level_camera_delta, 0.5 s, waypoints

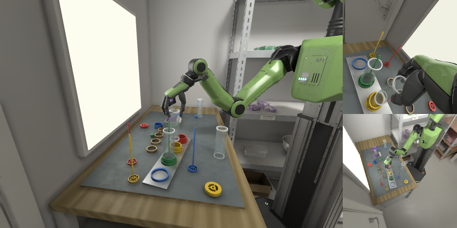R 13 216 648, 0 100 0, -97 0 -25, 38, tips 15 19 124, 24 72 125, 6 72 125, -10 43 55. Base. Camera 412, 0 32 95, 100 0 0

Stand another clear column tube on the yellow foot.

R505518492500496500486t502531491i498485496m500485495r500500500 B500500500
